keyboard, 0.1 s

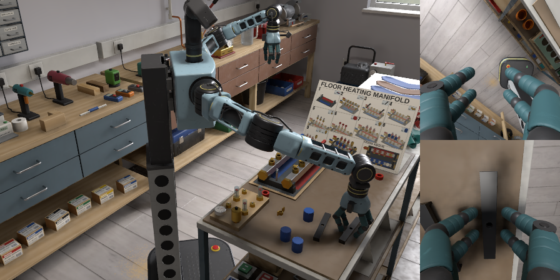R 430 863 1045, 0 100 0, 78 0 -63, 31, tips 19 -24 131, 19 24 131, -19 24 131, -19 -24 131. L 283 579 1957, 0 100 0, 15 0 -99, 40, tips 19 28 131, 19 -28 131, -19 -28 131, -19 28 131. Base. Camera 889, -1 46 89, 100 2 0

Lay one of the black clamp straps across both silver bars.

R> x6 thumb 0 6 0 index 0 -6 0 middle 0 -6 0 ring 0 6 0
